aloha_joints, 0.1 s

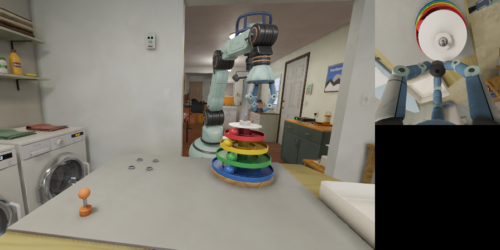R joints -18 10 74 -1 85 -107, 458 146 286, 1 4 -100, -57 82 2, 29, tips 0 -23 146, 21 11 146, -18 10 146. Torso joints 202. Base. Camera 1110 -45 321, -98 -11 -17, -12 99 2
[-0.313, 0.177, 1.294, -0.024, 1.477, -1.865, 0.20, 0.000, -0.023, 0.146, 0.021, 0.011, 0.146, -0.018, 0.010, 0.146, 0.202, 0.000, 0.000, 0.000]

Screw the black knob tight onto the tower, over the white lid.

[-0.297, 0.119, 1.364, -0.024, 1.476, -2.021, 0.09, 0.000, -0.013, 0.142, 0.011, 0.004, 0.141, -0.008, 0.004, 0.141, 0.202, 0.000, 0.000, 0.000]
